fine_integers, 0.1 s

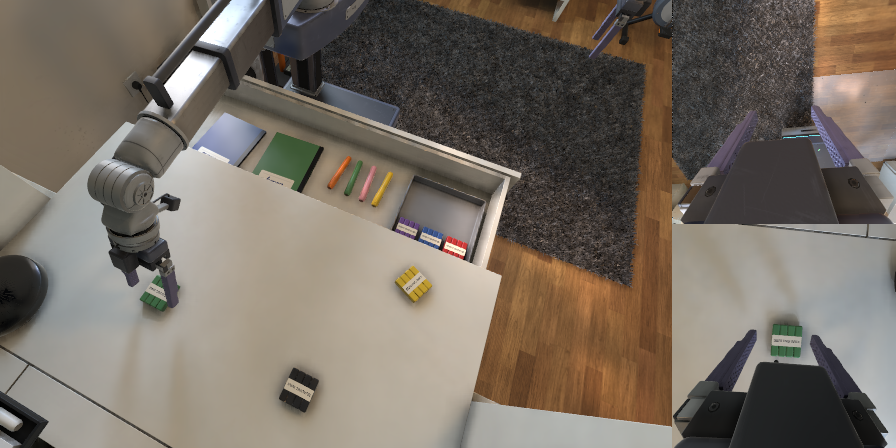R 101 -945 155, 0 -41 -91, -100 1 0, 80. L 792 170 142, 0 0 -100, 0 -100 0, 80. Camera 463 -950 764, -16 40 -90, 91 42 2
10052,-94472,15458,19727,-19994,4280,8000,79189,16980,14193,-31398,4,-2,8000

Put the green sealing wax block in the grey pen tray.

9312,-93959,15375,19738,-19993,4248,8000,79218,16953,14156,-31405,7,-1,8000
